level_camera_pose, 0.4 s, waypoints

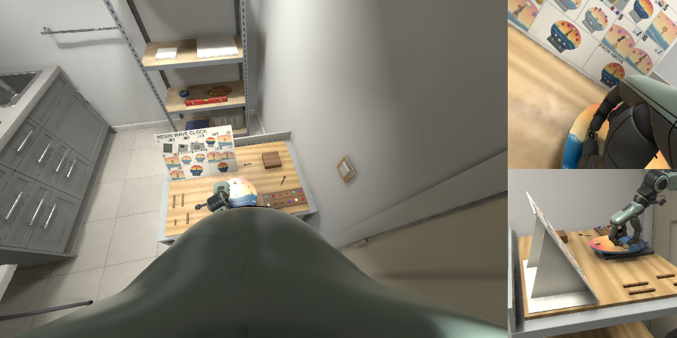R -179 903 378, 0 100 0, -9 0 100, 6, tips 22 37 129, 25 70 131, 8 54 76, -14 52 67. Base. Camera 968, 0 85 53, 100 0 0
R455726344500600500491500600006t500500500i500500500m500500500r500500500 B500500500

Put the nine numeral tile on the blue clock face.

R455727344500600500491500600005t500499500i500501500
